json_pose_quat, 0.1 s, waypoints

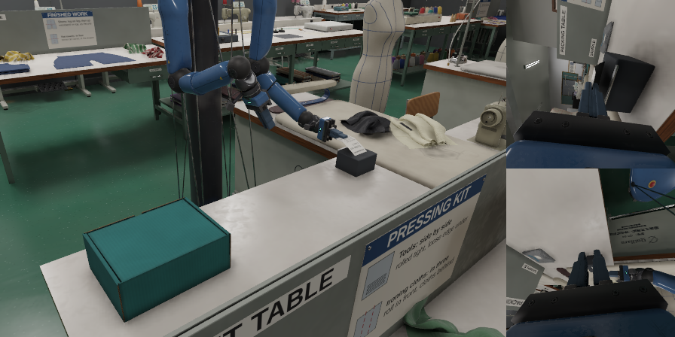R 438 -57 246, 21 43 -88, -98 10 -18, 14. L 449 335 112, 100 3 -5, -5 0 -100, 0. Base. Camera 1414 -850 724, -71 53 -46, 59 81 3
{"right": {"position": [0.438, -0.057, 0.246], "rotation": [0.230, -0.667, 0.703, 0.087], "gripper": 0.014}, "left": {"position": [0.449, 0.335, 0.112], "rotation": [0.496, -0.518, 0.504, -0.481], "gripper": 0.000}, "base": [0.000, 0.000, 0.000]}

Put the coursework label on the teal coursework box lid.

{"right": {"position": [0.438, -0.057, 0.245]}, "left": {"position": [0.488, 0.309, 0.154], "rotation": [0.496, -0.518, 0.504, -0.482]}, "base": [0.001, 0.000, 0.000]}
